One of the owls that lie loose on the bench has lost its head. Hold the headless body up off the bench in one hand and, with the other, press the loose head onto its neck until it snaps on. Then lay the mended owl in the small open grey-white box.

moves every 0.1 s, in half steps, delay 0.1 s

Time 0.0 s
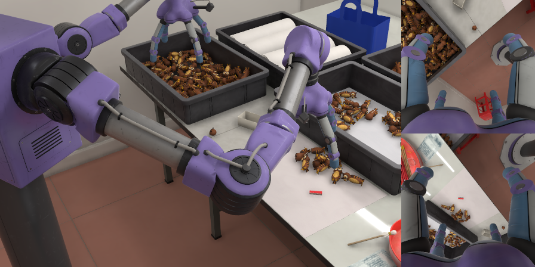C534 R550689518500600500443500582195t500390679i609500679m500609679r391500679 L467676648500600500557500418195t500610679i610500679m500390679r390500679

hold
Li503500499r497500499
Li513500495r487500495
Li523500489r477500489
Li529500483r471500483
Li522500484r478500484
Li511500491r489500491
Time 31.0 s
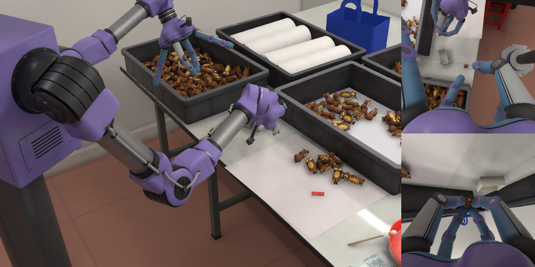C534 R539730617520567572461438568016t500478678i518505677m500514674r486500675 L478691634541583462476469408033t500527679i646500657m500474679r354500657

R498494501504460501500 L510518488496518476500
R500494500504462501500 L510518488498518475500
R499494498504462501500 L510518486498518475500
R501492496505462502500 L510518486498516475500
R496494495505462502500 L510518486499516475500
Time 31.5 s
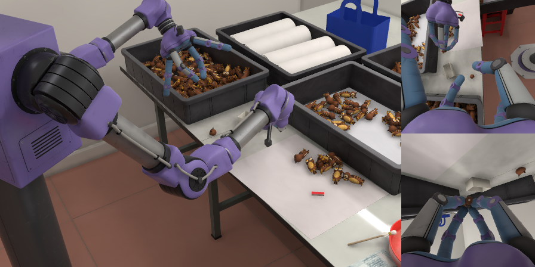C534 R538729617493563577440436548016t500478678i518505677m500514674r486500675 L482695630551571452454475415033t500527679i646500657m500474679r354500657

R494492496506462500500 L510518486499516475500
R488490496506464500500 L510520486499516475500
R482488496507464502500 L510520488501514472500
R473486497509464501500 L510518486501514472500
R469482496513464500500 L510518486501512474500
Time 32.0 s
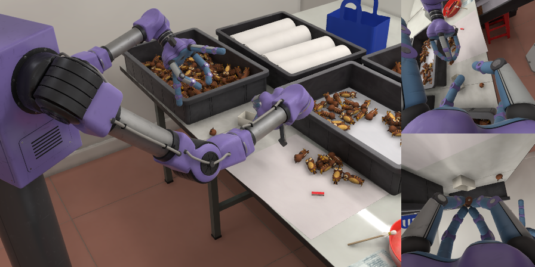C534 R532725616467558575428433520016t500478678i518505677m500514674r486500675 L485700626560558444437490423033t500527679i646500657m500474679r354500657

R462480495515464499500 L510518486501512474500
R457476494514466497500 L508518487501512474500
R450474492518468496500 L509514490502510476500
R444470493520468497500 L507514491501508478500
R439468490522470496500 L505510492500506483500
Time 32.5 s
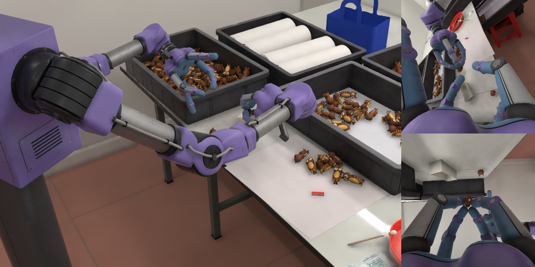C534 R519718614447548570425436487016t500478678i518505677m500514674r486500675 L488704622565544438429507430033t500527679i646500657m500474679r354500657

R436466489524472496500 L504508494500502489500
R435466485524474496500 L503504497501500496500
R437466484522476496500
R450472486518482498500 L500500500
R466482489513488500500
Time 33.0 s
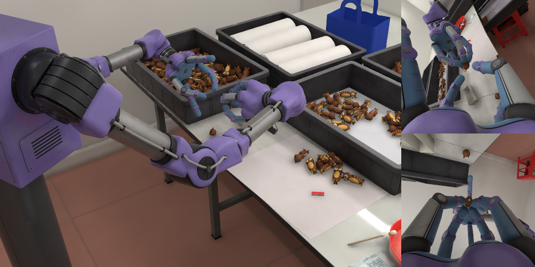C534 R503709610434537566428445458016t500478678i518505677m500514674r486500675 L488705622567541438429510431033t500527679i646500657m500474679r354500657

R483492495
Rt500505498i496495498m500502501r499500501
R498498501t500503499i498495499m500504502r496500502
Rt500502499i499495499m500504502
hold
